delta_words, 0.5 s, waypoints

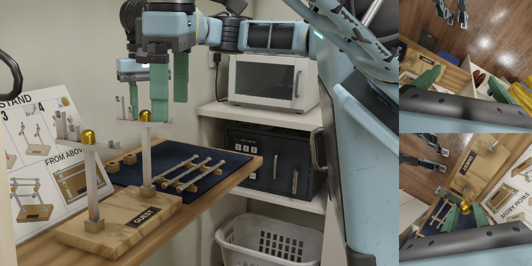R -118 230 962, 2 100 -2, -94 1 -34, 33. L -37 128 597, 0 100 0, -17 0 -98, 110. Base. Camera 462, 0 28 96, 100 -2 0

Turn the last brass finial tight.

R left 1 up 30 tipnear 1 ccw 42 tipleft 1 L right 0 B500500500
